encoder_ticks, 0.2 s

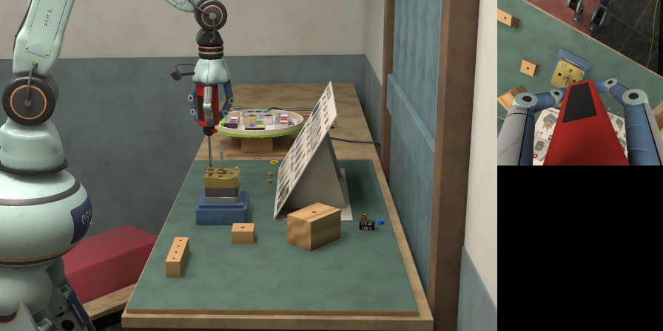R joints -12 9 113 -1 54 -73, 399 90 257, -2 1 -100, 8 100 1, 38, tips 0 -27 144, 34 10 146, -10 16 144. Torso joints 306. Base. Camera 614 -1718 693, -7 95 -29, 100 6 -2
1906,2150,3334,2040,2659,1221,38,0,-27,144,34,10,146,-10,16,144,306,0,0,2048

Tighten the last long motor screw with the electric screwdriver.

1905,2149,3332,2038,2664,1126,24,0,12,120,-23,-11,101,22,-15,104,306,0,0,2048
